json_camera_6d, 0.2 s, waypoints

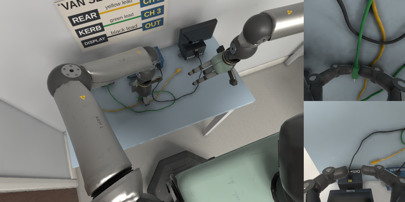R 265 -128 791, -7 17 98, -93 34 -12, 21, tips 0 -20 129, 23 102 129, 0 18 131, -23 102 129. L -53 -17 910, -13 43 90, 41 85 -34, 6, tips 0 15 127, 23 -100 132, 0 -9 130, -23 -91 138. Base. Camera 824, -3 -41 -91
{"right": {"position": [0.265, -0.128, 0.791], "rotation": [0.357, 0.925, -0.132, -0.932, 0.342, -0.121], "gripper": 0.021, "thumb": [0.000, -0.020, 0.129], "index": [0.023, 0.102, 0.129], "middle": [0.000, 0.018, 0.131], "ring": [-0.023, 0.102, 0.129]}, "left": {"position": [-0.053, -0.017, 0.910], "rotation": [0.904, -0.323, 0.281, 0.409, 0.845, -0.344], "gripper": 0.006, "thumb": [0.000, 0.015, 0.127], "index": [0.023, -0.100, 0.132], "middle": [0.000, -0.009, 0.130], "ring": [-0.023, -0.091, 0.138]}, "base": [0.000, 0.000, 0.000]}

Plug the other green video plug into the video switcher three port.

{"right": {"position": [0.264, -0.128, 0.791], "rotation": [0.357, 0.925, -0.132, -0.932, 0.342, -0.121], "gripper": 0.021, "thumb": [0.000, -0.020, 0.129], "index": [0.023, 0.102, 0.129], "middle": [0.000, 0.019, 0.131], "ring": [-0.023, 0.102, 0.129]}, "left": {"position": [-0.053, -0.027, 0.887], "rotation": [0.957, -0.193, 0.218, 0.254, 0.918, -0.304], "gripper": 0.000, "thumb": [0.000, -0.001, 0.118], "index": [0.023, -0.093, 0.137], "middle": [0.000, 0.017, 0.109], "ring": [-0.023, -0.084, 0.142]}, "base": [0.000, 0.000, 0.000]}
